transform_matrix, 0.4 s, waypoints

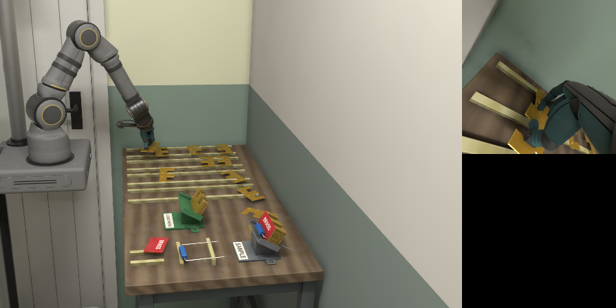R 385 234 893, 10 -1 -99, 33 94 2, 10, tips 14 23 91, 15 54 92, 6 37 53. Base. Camera 321 -1751 1626, 17 92 -36, 98 -17 3
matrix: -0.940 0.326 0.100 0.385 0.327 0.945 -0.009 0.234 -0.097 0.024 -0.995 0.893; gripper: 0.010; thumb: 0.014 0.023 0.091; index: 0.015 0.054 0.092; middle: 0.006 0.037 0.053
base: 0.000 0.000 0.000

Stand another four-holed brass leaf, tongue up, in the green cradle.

matrix: -0.685 0.689 0.235 0.440 0.709 0.705 -0.001 0.159 -0.167 0.166 -0.972 0.911; gripper: 0.000; thumb: 0.014 0.028 0.088; index: 0.016 0.048 0.089
